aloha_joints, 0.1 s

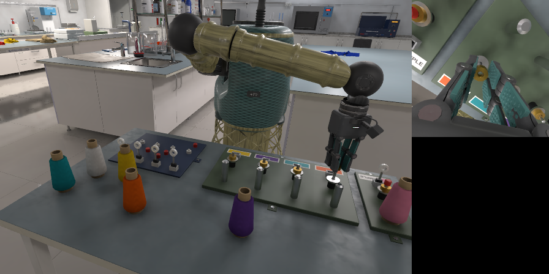R joints 108 5 76 87 109 79 65, 703 224 97, 0 0 -100, 22 -97 0, 20. Torso joints 526. Camera 1363 -63 455, -90 -12 -43, -14 99 3
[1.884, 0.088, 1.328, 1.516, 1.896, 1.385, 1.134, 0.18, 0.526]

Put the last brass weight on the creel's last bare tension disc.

[1.882, 0.088, 1.326, 1.516, 1.894, 1.382, 1.134, 0.09, 0.526]
